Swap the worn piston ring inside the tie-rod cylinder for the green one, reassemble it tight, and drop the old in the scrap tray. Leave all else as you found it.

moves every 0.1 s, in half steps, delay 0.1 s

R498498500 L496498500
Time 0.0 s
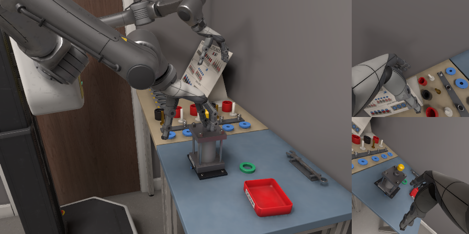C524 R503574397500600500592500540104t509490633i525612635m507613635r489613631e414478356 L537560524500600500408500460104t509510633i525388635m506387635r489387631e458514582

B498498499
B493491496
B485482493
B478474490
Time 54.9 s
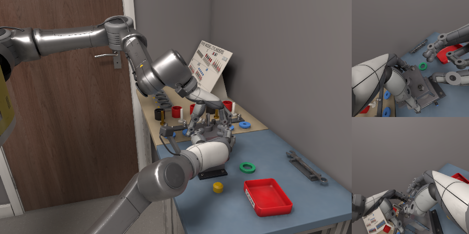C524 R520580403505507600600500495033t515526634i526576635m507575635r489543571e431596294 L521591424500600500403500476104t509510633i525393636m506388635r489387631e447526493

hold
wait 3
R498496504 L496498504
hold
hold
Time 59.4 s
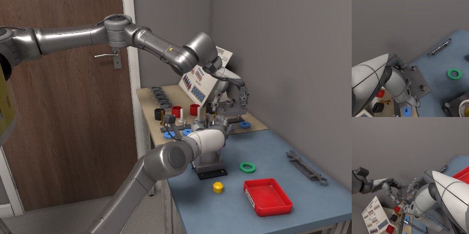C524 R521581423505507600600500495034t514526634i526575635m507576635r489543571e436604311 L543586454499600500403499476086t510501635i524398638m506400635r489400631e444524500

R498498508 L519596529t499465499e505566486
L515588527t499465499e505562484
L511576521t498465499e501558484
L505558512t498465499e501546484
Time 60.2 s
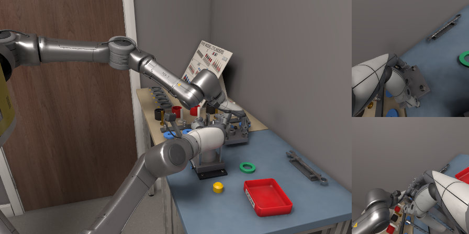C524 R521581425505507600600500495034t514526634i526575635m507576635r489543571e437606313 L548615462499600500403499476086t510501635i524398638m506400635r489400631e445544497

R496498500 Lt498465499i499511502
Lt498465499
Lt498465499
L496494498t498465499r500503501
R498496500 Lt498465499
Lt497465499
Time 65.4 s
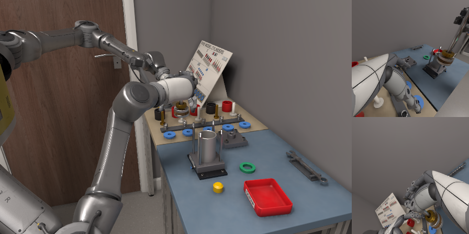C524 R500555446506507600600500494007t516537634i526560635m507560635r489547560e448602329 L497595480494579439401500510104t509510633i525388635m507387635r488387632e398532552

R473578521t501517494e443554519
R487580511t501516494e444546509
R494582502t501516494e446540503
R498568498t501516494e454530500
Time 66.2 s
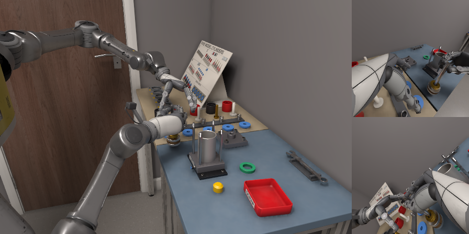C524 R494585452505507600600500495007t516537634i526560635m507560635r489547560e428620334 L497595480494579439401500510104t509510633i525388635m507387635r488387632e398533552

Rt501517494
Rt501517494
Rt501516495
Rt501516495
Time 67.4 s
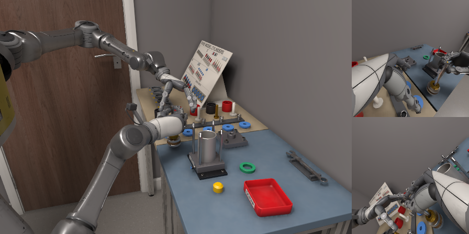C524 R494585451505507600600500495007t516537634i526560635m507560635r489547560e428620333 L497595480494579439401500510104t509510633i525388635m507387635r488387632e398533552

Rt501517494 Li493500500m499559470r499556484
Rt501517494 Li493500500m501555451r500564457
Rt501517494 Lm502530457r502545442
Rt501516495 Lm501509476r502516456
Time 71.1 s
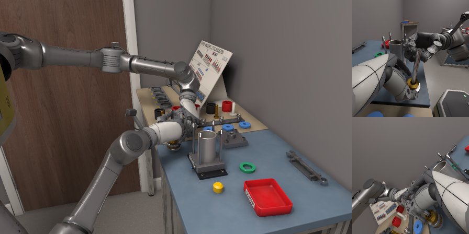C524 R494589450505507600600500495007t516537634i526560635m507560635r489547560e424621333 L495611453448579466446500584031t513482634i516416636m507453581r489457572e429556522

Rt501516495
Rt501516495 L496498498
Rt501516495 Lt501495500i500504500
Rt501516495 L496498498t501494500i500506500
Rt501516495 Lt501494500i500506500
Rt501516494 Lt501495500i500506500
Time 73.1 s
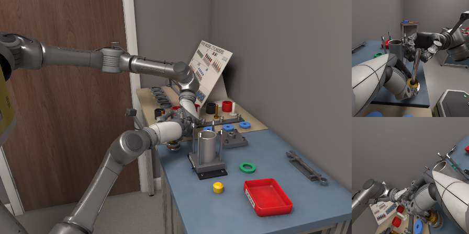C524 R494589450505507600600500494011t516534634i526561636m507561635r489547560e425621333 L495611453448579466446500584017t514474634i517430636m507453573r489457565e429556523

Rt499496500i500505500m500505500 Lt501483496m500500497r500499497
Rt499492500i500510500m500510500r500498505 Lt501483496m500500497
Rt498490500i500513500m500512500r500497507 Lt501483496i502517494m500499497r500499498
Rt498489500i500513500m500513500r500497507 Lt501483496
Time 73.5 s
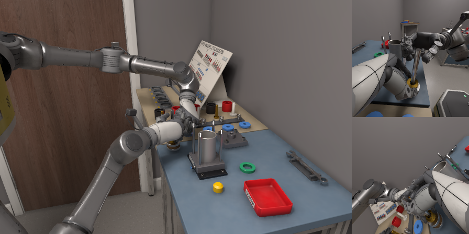C524 R494589450505507600600500495023t515529634i526568636m507568635r489546563e424621333 L495611453448579466446500584017t514475634i517431636m507453569r489455562e429556523

Rt499491500i499510500m500510500r500499506 Lt501483496r500498499
Rt499495500 Lt502482496
Rt500499500r500500503 Lt502482496
Ri500501500 Lt502482496
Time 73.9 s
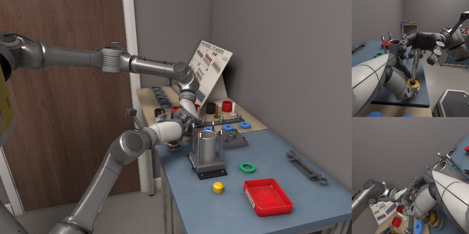C524 R494589450505507600600500495044t514520634i525580636m507580635r489544570e424621333 L495611453448579466446500584017t514475634i516431635m507452568r489453560e429556523

R497498488 Lt502482496
R494498466 L498500498t502482496
R494506456492502500500 L498502498t501482496
R494520460478504503500e523472445 Lt502482496
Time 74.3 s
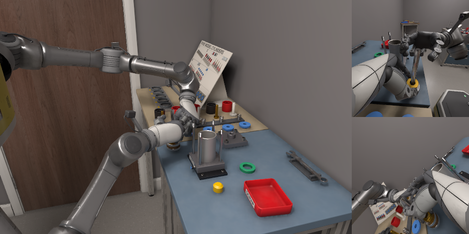C524 R493589446506508600600500494044t514520634i525581636m507581636r489543571e424621330 L495612453448579466446500584017t514475634i516431635m507452568r489453560e429557523

R495534472470504503500e536464450 Lt501482496
R495538480466506504500e536466466 Lt501482496
R495538486466506502500e535470478 Lt501482496
R493538488466504504500 Lt501482496
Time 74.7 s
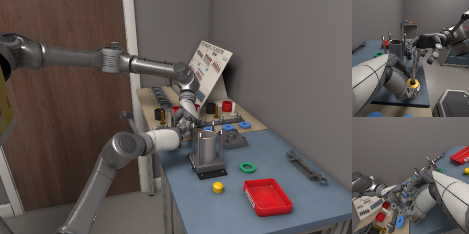C524 R493597440510529595599501490044t514520634i525581636m507581636r489543571e429615320 L495612453448579466446500584017t514475634i516431635m507452568r489453560e429557522

R493538488466504504500 Lt501482496
R493538488466506504500 Lt501482496
R494532490470506501500 Lt501482496
R496524492478504501500 Lt501482496
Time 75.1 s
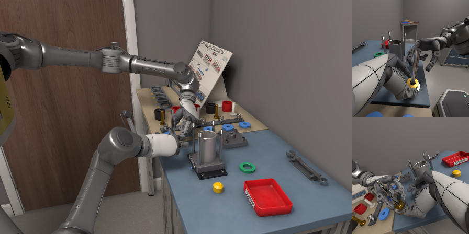C524 R492607437512552585599500485044t514520634i525581636m507581636r489543571e435610318 L495612453448579466446500584017t514475634i516431635m507452568r489453560e429557522

R498514496486502503500e518486501 Lt501482496i503516495
R500504498 Lt501482496
Lt501482496
Lt501482496
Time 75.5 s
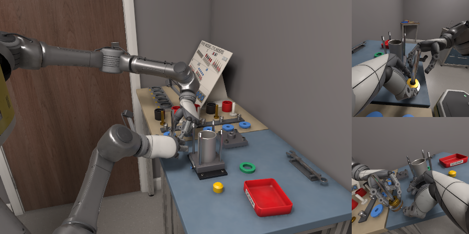C524 R492610436513559580599500484044t514520634i525581636m507581636r489543571e438608319 L495612453448579466446500584017t514475634i517431635m507452568r489453560e429557522

Lt501482496
Rt500499500i500502500m500499499 Lt501482496
Rt499493501i499509501m499489494 Lt501482496
Rt497482501i495521501m498476478 Lt501482496
Rt496474500i495527500m499469458 Lt502482496
Rt496476498i493522498m501478453 Lt502482496
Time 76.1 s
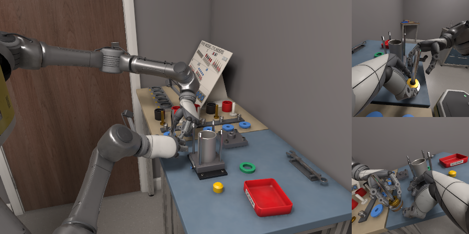C524 R492610436513559580599500484050t512514635i524590637m506569628r489543571e438608319 L495612453448579466446500584017t514475634i517431635m507452568r489453560e429557522

Ri495512497m501492469 Lt502482496
Rm501499487 Lt502482496
Rm500500496 Lt502482496
Lt502482496
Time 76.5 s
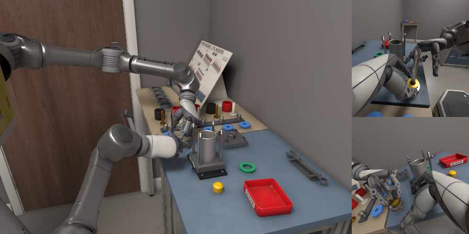C524 R492610436513559580599500484072t509490633i517609635m507548582r489543571e438608319 L495612453448579466446500584017t514475634i517431635m507452568r489453560e429557522

R498506508t501504501i500499500 Lt502482495
R501518522t501508501i499495500 Lt502482495
R504528532t502510501i500493500 Lt502482495
R504530538t502511500i500495499 Lt502482496
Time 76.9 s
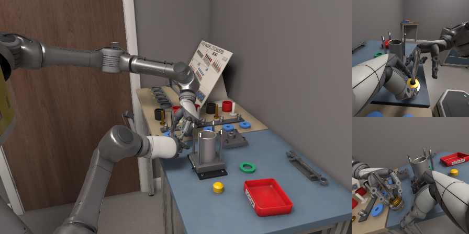C524 R492612438513559580599500484066t509494634i517604637m507547580r489543571e437609321 L495612453448579466446500584017t514475634i517431635m507452568r489453560e429557522

R504526540t502509500i500497498 Lt502482496
R504516538t502509500i500496499e508506536 Lt502482496
R504510534t501504500i500493500 Lt502482496
R503506530t501503500i500495500 Lt502482496
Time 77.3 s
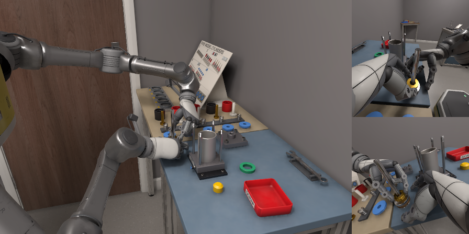C524 R493618447513559580599500484050t511506634i516598636m507547580r489543571e437612329 L495612453448579466446500584017t514475634i517431635m507452568r489453560e429557522

R503502522t501503500i500496500 Lt502482496
R500500510i500497500
Rt501503500
Rt500503500i500496500m500500499
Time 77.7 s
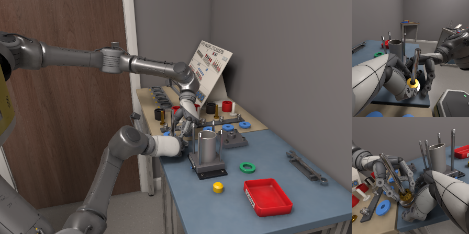C524 R494619452513559580599500484043t512510634i517592636m507547580r489543571e438612334 L495612453448579466446500584017t514475634i517431635m507452568r489453560e429557522

Rt500509499i500490499m500500497r500500497
Rt501518498i501482498m500500496
R500498498500498498500t500499500i500503500m500500501r500500501
Rt499495500i499502500
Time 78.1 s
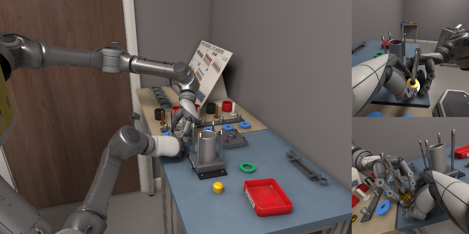C524 R494619452513559580599500484030t513518634i517581635m507547578r489544569e438613334 L495612453448579466446500584017t514475634i517431635m507452568r489453560e429557522

Rt500505500i500493500m500500502r500500501
Rt501518498i502479497m500500497r500500497
Rt502527495i503473493
Rt502525495i503477494m500500497r500500497
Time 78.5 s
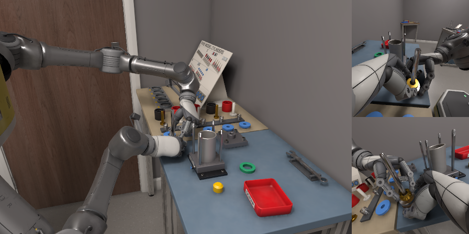C524 R494619452513559580599499485029t513518634i517578635m507547579r489543570e438612334 L495612453448579466446500584017t514475634i517431635m507452568r489453560e429557522

Rt502527494i503475493m500500497r500500497
Rt502527494m500500497r500500497
Rt502527494m500500497r500500497
R498498498t502526494m500500497r500501497
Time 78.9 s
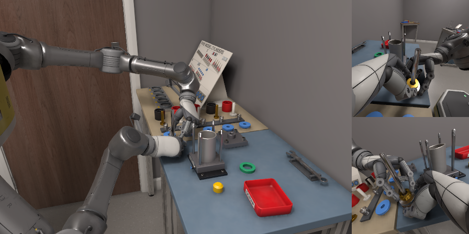C524 R494619452513559580599499485027t513519634i517577635m507547574r489543566e438612333 L495612453448579466446500584017t514475634i517431635m507452568r489453560e429557522

R498502498t502526494m500500497r500501497
Rt502526494m500500497r500501497
Rt502526494m500500497r500501498
Rt502526494m500501497
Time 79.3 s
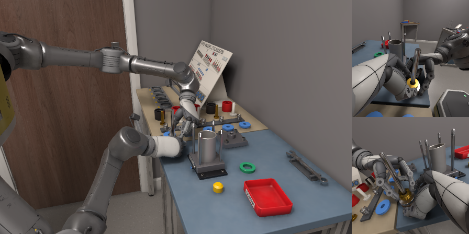C524 R494619452513559580599499485027t513519634i518577635m507547571r489544562e438613333 L495612453448579466446500584017t514475634i517431635m507452568r489453560e429557522

Rt502526494r500502499
Rt502526494m500501499
Rt502526494 L496498500500488500500t503478495i502519494
Rt503526494 L494498502500468500500
Rt503526494 L494496506500456500500t504478494
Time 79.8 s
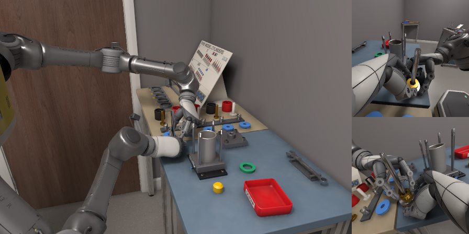C524 R494619452512558580599500485027t513519634i518577635m507548568r489547560e438613333 L495612453449579465443500582017t514475634i517431635m507452568r489453560e428557524

Rt503526494 L492498506500450500500i503520493
Rt503526494 L492498504500448498500e457466552
Rt503526494 L494498502500448498500t503479494e464452544
Rt503525494 L494498502500452500500
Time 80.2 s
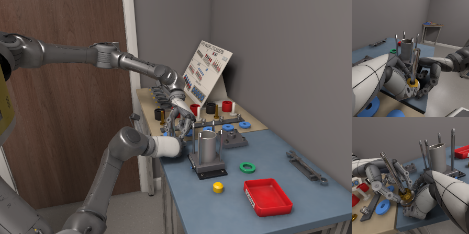C524 R494619452512559580599500485027t513519634i518577635m507548568r489547560e438613333 L495612453465579450418500558016t515474634i516430636m507452568r489453560e418552536

Rt503525494 L494500502500458500500
Rt503525494 L494500502500462500500e479480519
Rt503525495 L490498499498462500500e461546522
Rt503525495 L490500497498458498500
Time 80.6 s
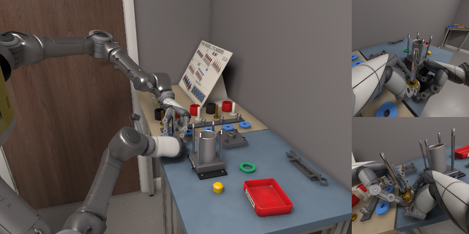C524 R494619452512559580599500485027t514520634i518577635m507548568r489547560e438613333 L495612454482579442404499529017t515474634i516430635m507452568r489453560e413543542

Rt503526495 L490500499500454498500
Rt503526494 L492500498500450498500
Rt504526494 L492500498498448498500
R500502500t504526494 L492498496498448500500
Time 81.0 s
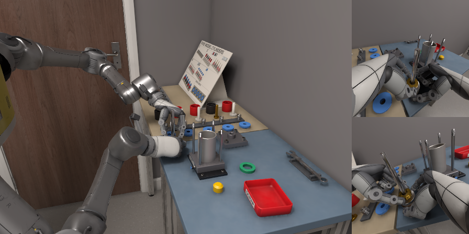C524 R494619452512559580599500485027t513519634i518577635m507548568r489547560e438612333 L494612454502579439400500496016t515473634i516430635m507452568r489453560e402564544

L494500496500448500500
L494500496500448500500e502566462
L494498496500448500500
L494500494500448500500
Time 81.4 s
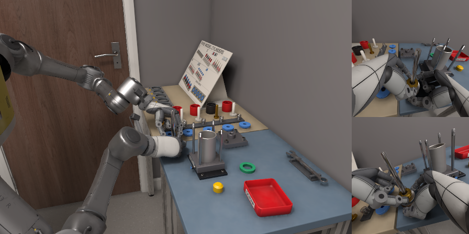C524 R494619452512559580599500485027t513519634i518577635m507548568r489547560e438612333 L493611454525579444409500459016t515473634i516430635m507452568r489453560e399581538

L496498496500460500500
L498498496500480500500t503479494
Lt503479495
Lt503479495
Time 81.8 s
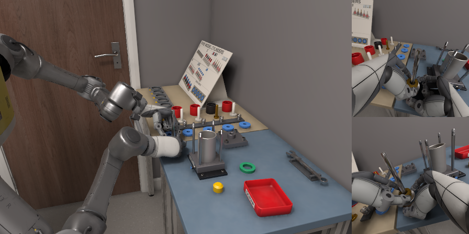C524 R494619452512559580599500485027t513519634i518577635m507548568r489547560e438612333 L493611454540578452423500436016t515473634i516430635m507452568r489453560e401590531

Lt502479495
Lt501489498i502511497
Lt500500499i500500501
L498498498500498500500i500499500
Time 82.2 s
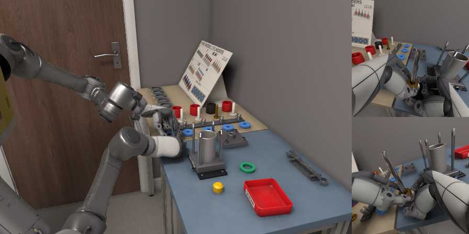C524 R494619452512559580599500485027t513519634i518577635m507548568r489547560e438613333 L493611454540579452423500436017t515474634i516430635m507452568r489453560e401590530

Lt500501500
L500500500502514500500i500500499e499480516
L504500502502544500500t500501500i500500499
L508500504500572500500t499504500i500496500m500500501
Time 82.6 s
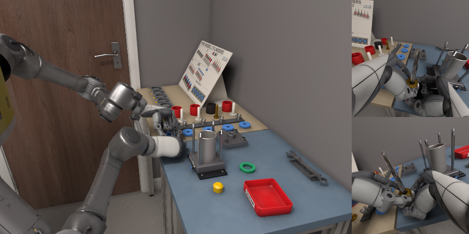C524 R494619452512559580599500485027t513519634i518577635m507548568r489547560e438613333 L493611454538579452421500438020t514475634i516427636m507452568r489453560e401589531

L508500504500592502500t499506500i500492500m500501506r500502505e503382566
L506496504498584500500t499506500i500492500r500503507e524368549
L506490506496558498500i500496500m500500506r500503507
L504492504498540500500t500501500m500500506r500501506
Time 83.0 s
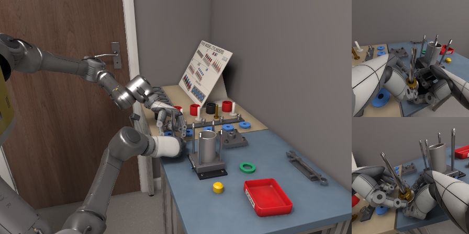C524 R494619452513559580599500485027t513519634i518577635m507548568r489547560e438613333 L494612453505579439400500492028t514480634i516420636m507453573r489455565e402567543

L504496502500534500500t500498500i500502500m500500506
L504496500500532500500t500497501r500500503
L504496502500532500500t500497501e551400479
L506498504502532500500t500498500e543438476
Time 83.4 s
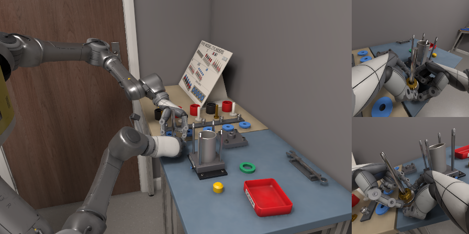C524 R494619452513559580599500485027t513519634i518577635m507548568r489547560e438613333 L494612453488579439402500520028t514480634i516420636m507453579r489456570e409549543

L508498500504540500500e527514477
L504496494502552502500e528570467
L502496492500560502500
L502496492500564500500i500499500
